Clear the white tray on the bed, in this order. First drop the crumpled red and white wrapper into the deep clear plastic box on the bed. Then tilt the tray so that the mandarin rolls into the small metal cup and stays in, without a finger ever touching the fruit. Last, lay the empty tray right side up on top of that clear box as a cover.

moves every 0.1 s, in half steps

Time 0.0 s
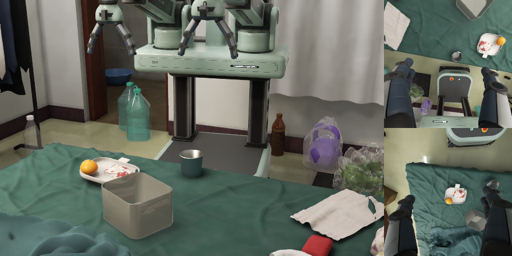C519 R433568645500600500597500475126t500425646i512574647m488574647e442516667 L510558582500600500403500525126t500575645i512426647m488426647e517505604

R500498500 L500498500
R500504500 L500504500
R500516500e500518500 L500516500e500518500
R500534500e500536500 L500534500e500536500
R502552500e500552500 L500550500e500552500
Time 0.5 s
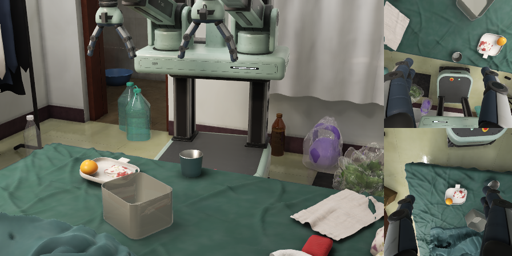C519 R433571645500600500597500475126t500425646i512574647m488574647e442519667 L510562581500600500403500525126t500575645i512426647m488426647e517508604

R502558500e500558502 L500558500e500558502
R500558500e500558502 L500558500e500560502
R500558500e500558500 L500558502e500560502
R500554500e500554500 L500554502e502556502
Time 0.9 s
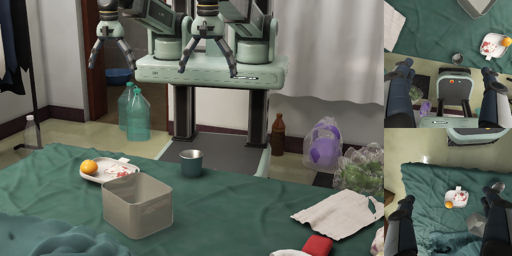C519 R433582645500600500597500475126t500425646i512574647m488574647e442530667 L510572582500600500403500525126t500575645i512426647m488426647e517519604

R500544500e500548500 L500546500e500548500
R500528500e500532500 L500530500e500534498
hold
hold
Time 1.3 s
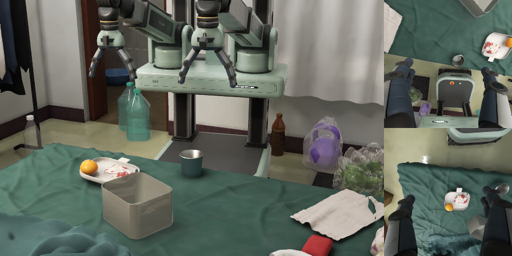C519 R433588645500600500597500475126t500425646i512574647m488574647e442536667 L510579582500600500403500525126t500575645i512426647m488426647e517525604

hold
hold
hold
hold
R487500507500504500500 L500498500500506500500t500488500i500512500m500512500
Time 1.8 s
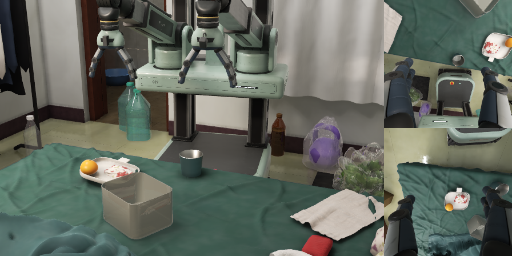C519 R433588645500600500597500475126t500425646i512574647m488574647e442536667 L510578582500600500403500525126t500575646i512426647m488426647e517525604

R469500515500508500500 L496500500500512502500
R440498531500518500500 L486508503498524502500t500489500i500511500m500511500
R417498545500524500500 L473518508498532504500t500493499i500510499m500510499
R402498558500530500500 L453530514498540504500t500494500i500511500m500511500
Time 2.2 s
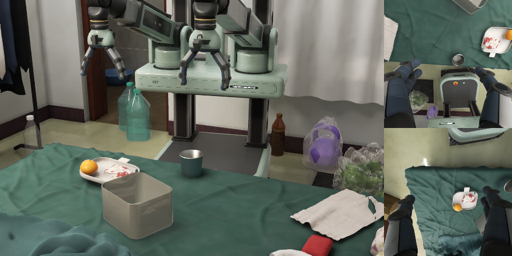C519 R422588651500600500593500464126t500425646i512574647m488574647e435536670 L506580582498600500408499539101t500561646i512442647m488442647e516527605

R403500562500530500500 L435542519498544504500t500494500i500511500m500511500
R422500554500524502500 L418556523498546504500t500493500i500512500m500512500
R447498538500518502500 L406564528498546504500t500493500i500512500m500512500
R474498522 L398570528498544504500t500492500i500511500m500511500
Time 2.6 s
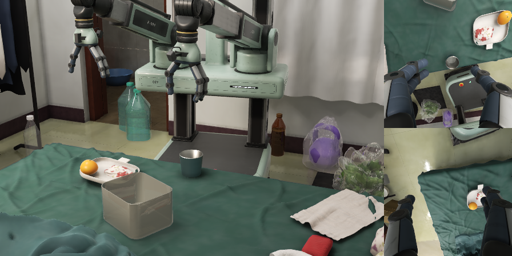C519 R409588660500600499587500452126t500425646i512574647m488574647e424536678 L492591586496600500422497563080t500553646i512456647m488456647e506534608

R489498509 L396572528498542506500t500492500i500505500m500505500
L394576529500540506500t500491500i500504500m500504500
L396576528500538506500t500491500
L396578530498538504500t500500499i500503500m500503500
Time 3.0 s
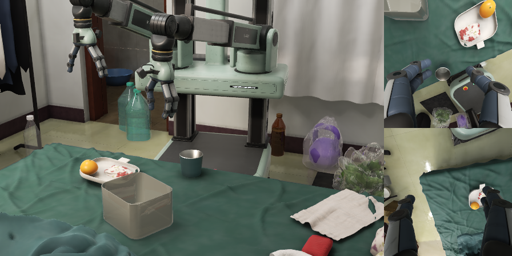C519 R408588660500600500587500451126t500425646i512574647m488574647e423536679 L473604592493600501440495580065t500543646i512461647m488461647e492546612

L398578530498540504500t500490499i500511499m500511499
L398580528498540504500t500496500i500503500m500503500
L402582526498542506500t500485499i500509499m500509499
L410582525498544506500t500501500i500495500m500495500
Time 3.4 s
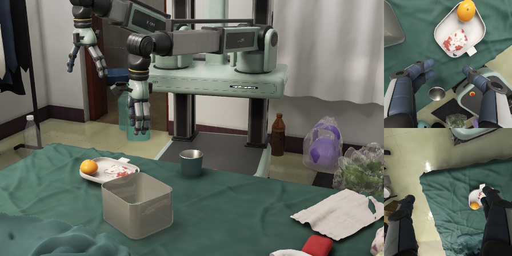C519 R408588660500600500587500451126t500425646i512574647m488574647e423536679 L455619597491600502463495593049t500534645i512468646m488468646e477558615

L420578523498544506500
L435570519498544506500
L453562514498540506500
L473546508498534504500
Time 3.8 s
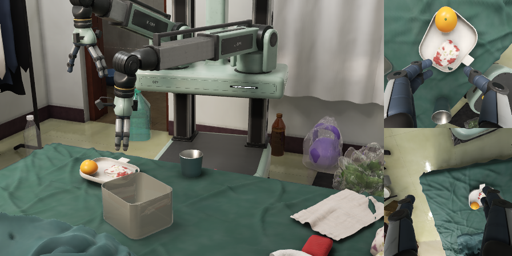C519 R408588660500600500587500451126t500425646i512574647m488574647e423536679 L444631600489599504488495599060t500539645i512462646m488462646e467569616

L488528503498524502500
hold
L500502500
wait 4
R502496500 L502496500
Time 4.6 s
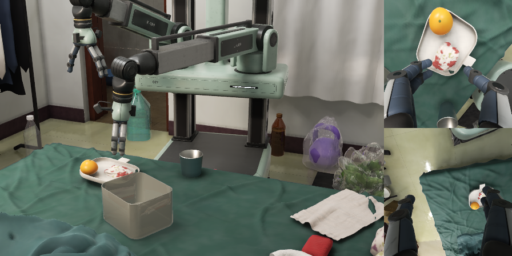C519 R408588660500600500587500451126t500425646i512574647m488574647e423536679 L443634600489599504496495600060t500539645i512462646m488462646e466573617

hold
hold
hold
L500508498
L500520498
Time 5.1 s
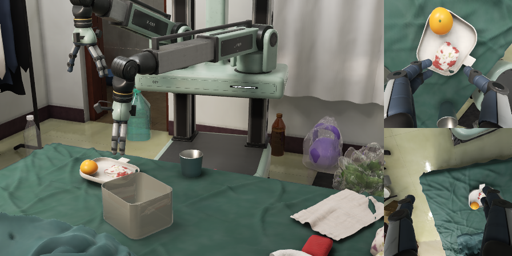C519 R408588660500600500587500451126t500425646i512574647m488574647e423536679 L443634600489599504496496600060t500539645i512462646m488462646e466573616

L500542500502500500500
L500558500
L500570500
L498568498
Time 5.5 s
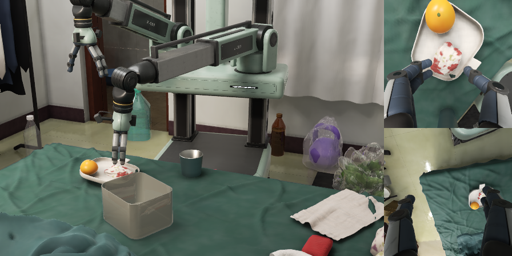C519 R408588660500600500587500451126t500425646i512574647m488574647e423536679 L443643600489599505496495600060t500539645i512462646m488462646e466581616

L500558500
L500544500
L500526502
L500514500
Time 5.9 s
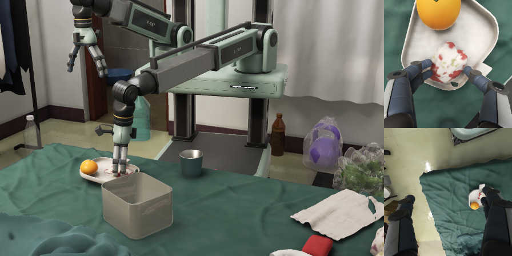C519 R408588660500600500587500451126t500425646i512574647m488574647e423536679 L443652600489599505496495600060t500539645i512462646m488462646e466588616

hold
hold
hold
hold
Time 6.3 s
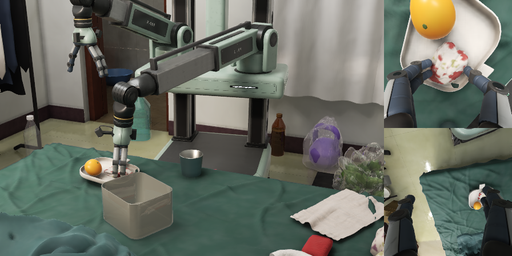C519 R408588660500600500587500451126t500425646i512574647m488574647e423536679 L442653600489599505496495600060t500539645i512462646m488462646e466589616

Lt500495500i500505500m500505500
hold
hold
Lt500495500i500505500m500505500
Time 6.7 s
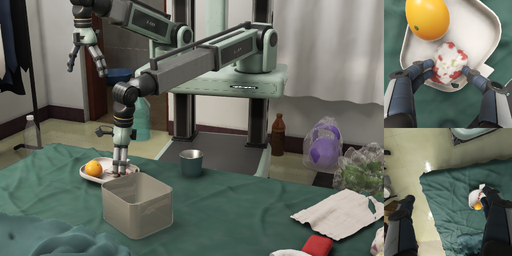C519 R408588660500600500587500451126t500425646i512574647m488574647e423536679 L443653600489599505496495600053t500536645i512466646m488464646e466589616

Lt500495500i500505500
Lt500495500m500504500
Lt500495500i500505500m500505500
Lt500495500i500505500
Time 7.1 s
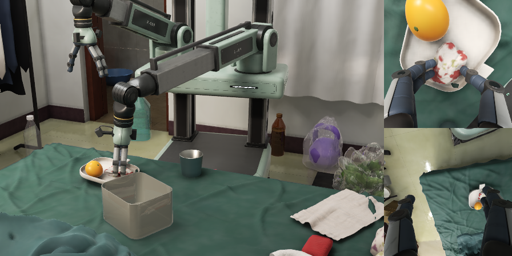C519 R408588660500600500587500451126t500425646i512574647m488574647e423536679 L443653600489599505496495600047t500532645i512469646m488466646e466589616

Lt500495500
Lt500495500i500505500m500499500
Lt500495500i500505500
Lt500494500i500505500
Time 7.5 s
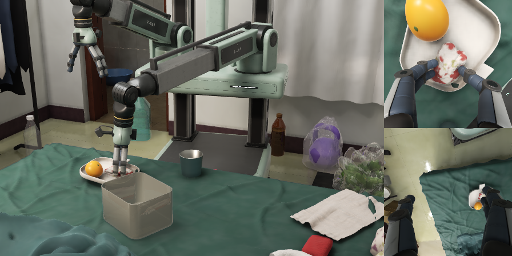C519 R408588660500600500587500451126t500425646i512574647m488574647e423536679 L443653600489599505496495600041t500528646i512473647m488467646e466589616

Lt500494500i500506500
Lt500494499
Lt500493499i500506499
Lt500493499i500507499
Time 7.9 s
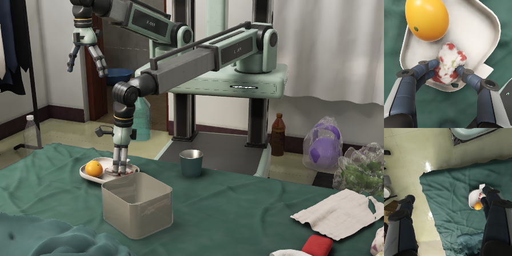C519 R408588660500600500587500451126t500425646i512574647m488574647e423536679 L443653600489599505496495600036t500524646i512475647m488467646e466589616

Li500507499
Lt500499499
Lt500496499i500504499m500502500
Lt500484494i500513496m500511498
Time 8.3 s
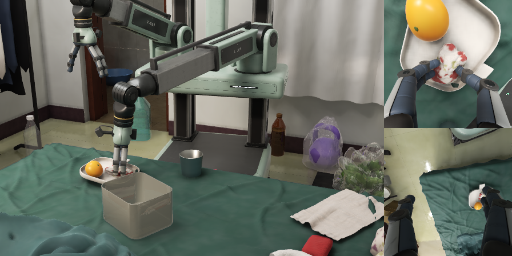C519 R408588660500600500587500451126t500425646i512574647m488574647e423536679 L443653600489599505496495600033t500523646i512476647m488468646e466589616

Lt500473488i500521492m500520495
Lt500470485i500525490m500524494
Lt500476488i500522491m500520495
Li500521492m500514496
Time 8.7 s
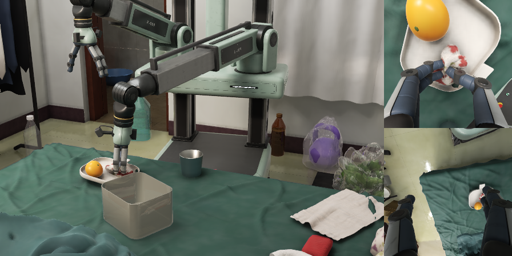C519 R408588660500600500587500451126t500425646i512574647m488574647e423536679 L443653600489599505496495600003t500504639i512485644m488483643e466589616

Lt500484492i500521492m500512496
Lt500484492i500521492m500513496
Lt500483491i500521491
Lt500482490i500522491m500513496
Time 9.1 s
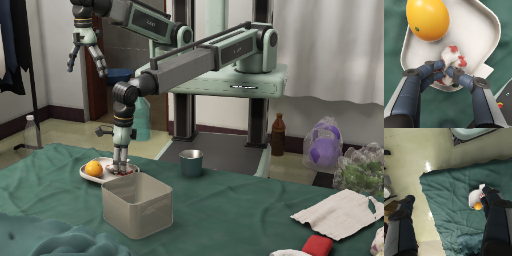C519 R408588660500600500587500451126t500425646i512574647m488574647e423536679 L443653600489599505496495600001t500504641i512486645m488485643e466589616

L500498500t500481489m500513495
L500486500496500502500i500523490
L504468494490500505500t500481489m500514495
L509438481481500508500i500523490
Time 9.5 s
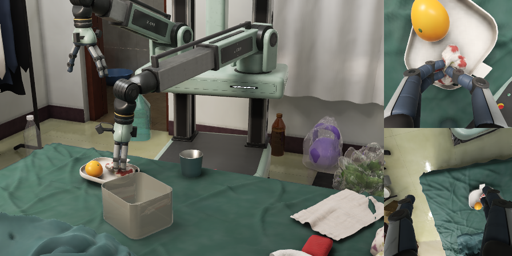C519 R408588660500600500587500451126t500425646i512574647m488574647e423536679 L443651599487599502496497600000t500504641i512487646m488486644e466587617

L515414463473500510500t500480488
L522404444469498511500i500524489m500514494
L528406429469498511500
L531414417471498510500
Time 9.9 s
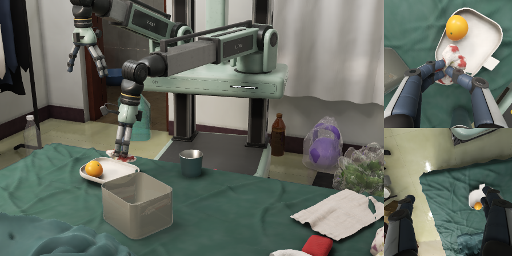C519 R408588660500600500587500451126t500425646i512574647m488574647e423536679 L446633589481597483495516599000t500504642i512487646m488486644e473575619

L533420409471498510500m500515494
L536428403473498510500t500479487
L538436399473498510500
L540444394473498510500i500524489
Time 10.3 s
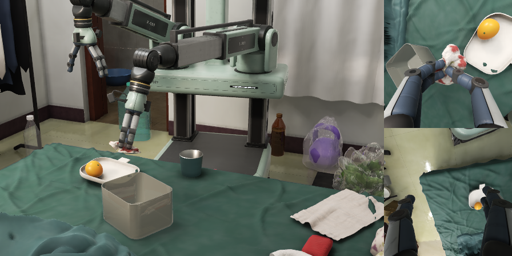C519 R408588660500600500587500451126t500425646i512574647m488574647e423536679 L452621571475591467492532595000t500504642i512487646m488487644e481566613

L540454392471498508500
L541466390469498511500i500525488m500515493
L541478388467498511500
L541498388465498513500t500479487
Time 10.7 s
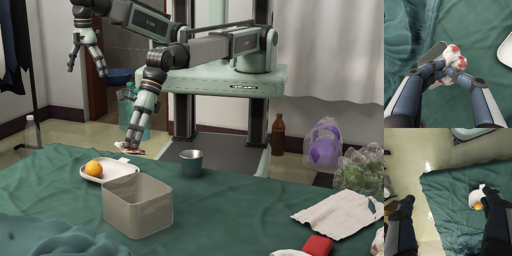C519 R408588660500600500587500451126t500425646i512574647m488574647e423536679 L459615551470582451489548587000t500503642i512488647m488487644e489565604

L540522396463498513500
L533550415461498513500
L523568440463498513500
L513564467473498510500t500478486
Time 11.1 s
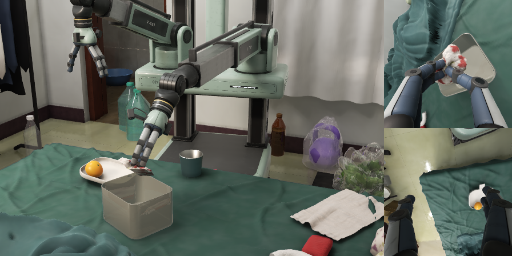C519 R408588660500600500587500451126t500425646i512574647m488574647e423536679 L465624536465567434483565574000t500503642i512488647m488487644e496579598

L507548487482498505500
L502524498
hold
hold
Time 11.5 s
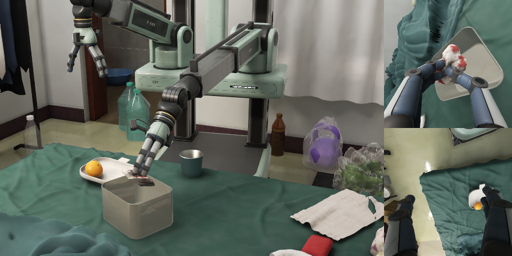C519 R408588660500600500587500451126t500425646i512574647m488574647e423536679 L465628535465562430482569570000t500503642i512488647m488487644e498587600

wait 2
Li500525488
Lt500485491i500519491m500511495
Lt500504499i500503497m500499500
Lt500523503i500487500m500487502
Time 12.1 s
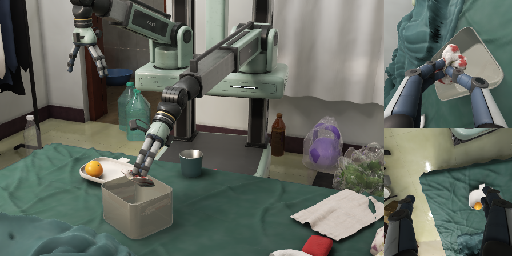C519 R408588660500600500587500451126t500425646i512574647m488574647e423536679 L465628535465562430482569571001t500505643i512487647m488486644e498587600

Lt500526503i500483500m500484502
Lt500523503i500482501m500485502
Lt500511501i500490500m500492501
hold
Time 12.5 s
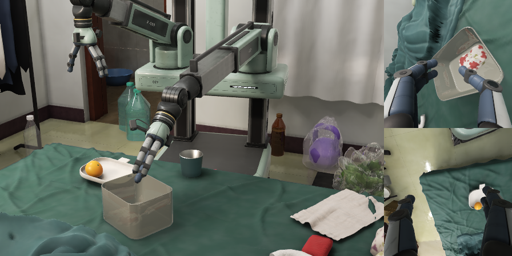C519 R408588660500600500587500451126t500425646i512574647m488574647e423536679 L465628535465562430482569571042t500531646i512471647m488471646e498587600

Li500499500
hold
hold
L500494504502502498500
L497486512506506496500
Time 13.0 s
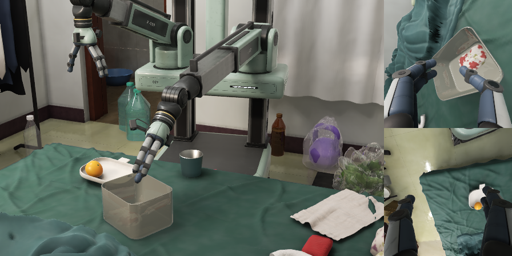C519 R408588660500600500587500451126t500425646i512574647m488574647e423536679 L465628535465563431483568571044t500531646i512470647m488470647e498587600

L491478537511510491500
L485474567515514487500
L480478596517514485500
L475486612517514485500
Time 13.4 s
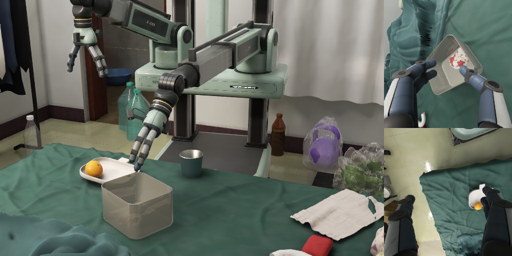C519 R408588660500600500587500451126t500425646i512574647m488574647e423536679 L462625548465571439494563578044t500531646i512470647m488470647e496580605

L473494619515512487500
L474500621515512489500
L473504619513512489500
L473506619513510491500
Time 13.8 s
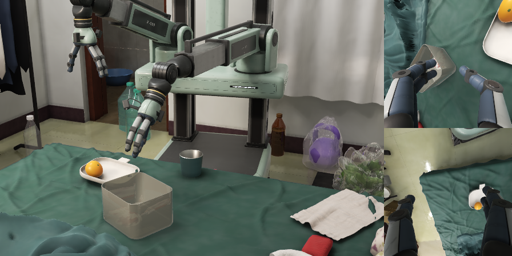C519 R408588660500600500587500451126t500425646i512574647m488574647e423536679 L457625569466579448504556583044t500531646i512470647m488470647e492576620

L471510619511510491500
L473512619511510491500
L473516619511510489500
L473518619513510491500
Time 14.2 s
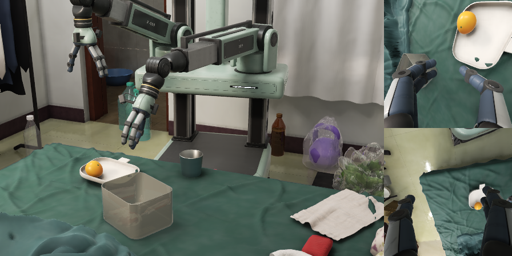C519 R408588660500600500587500451126t500425646i512574647m488574647e423536679 L453628591468584456512550586044t500531646i512470647m488470647e488575635

L473522619513510489500
L475524616513510489500
L475530614513512489500
L475534612515512489500
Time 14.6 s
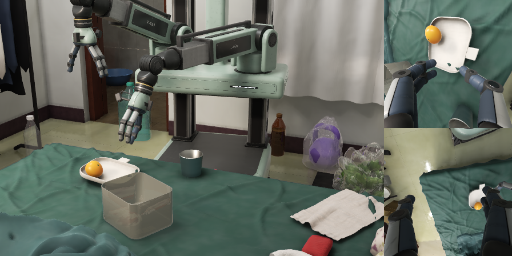C519 R408588660500600500587500451126t500425646i512574647m488574647e423536679 L448633612471589464521542588044t500531646i512470647m488470647e484576649

L476544604517514487500
L479550590519516484500
L485546559515514487500
L491534533511510491500
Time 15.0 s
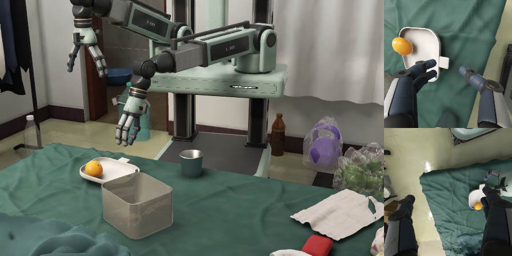C519 R408588660500600500587500451126t500425646i512574647m488574647e423536679 L445641626476594475531532589044t500531646i512470647m488470647e479580657

L497520512508506495500
hold
hold
hold
Lt500490500i500489500m500489500
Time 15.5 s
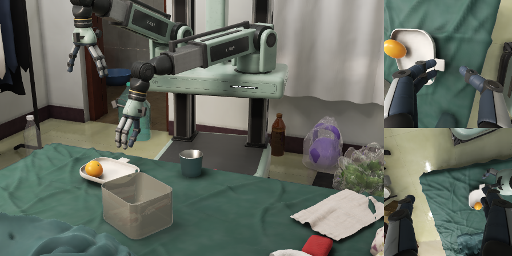C519 R408588660500600500587500451126t500425646i512574647m488574647e423536679 L445643627477595478534529590044t500531646i512470647m488470647e478582657

Lt500480498i500478501m500478501
Lt500474492i500478500m500478500
Lt500475490i500481499m500480499
Lt500477490i500486499m500485499
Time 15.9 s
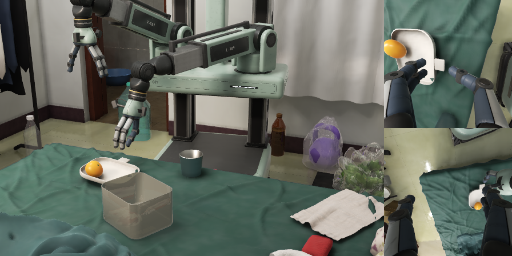C519 R408588660500600500587500451126t500425646i512574647m488574647e423536679 L445643627477595478534529590041t500506640i512448647m488449647e478582657

Lt500483493i500489500m500489500
Li500492500m500492500
Li500492500m500492500
hold
